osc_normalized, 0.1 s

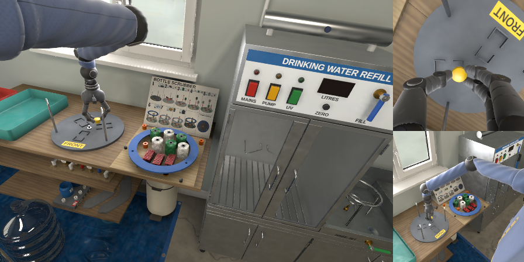R 868 -128 83, -1 -1 -100, -37 93 0, 24, tips 0 -24 175, 15 22 178, -15 22 178. Base. Camera -155 -596 760, 82 -8 -57, -1 -99 11

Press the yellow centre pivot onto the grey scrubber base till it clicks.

[-0.036, 0.078, -0.009, 0.000, 0.000, 0.000, 0.88, 0.000, 0.000, 0.000, 0.000, 0.000, 0.000, 0.000, 0.000, 0.000, 0.000, 0.000, 0.000]
